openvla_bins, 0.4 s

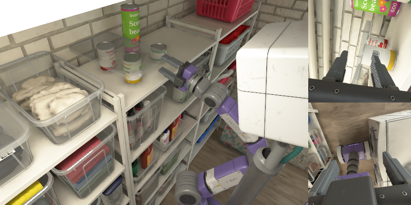R 703 201 896, -2 75 66, 78 42 -46, 94. L 38 -145 751, -77 -55 33, -15 67 73, 49. Camera 2025, 2 -75 -66

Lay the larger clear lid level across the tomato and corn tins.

128 128 128 128 128 128 255 159 150 115 128 128 129 255
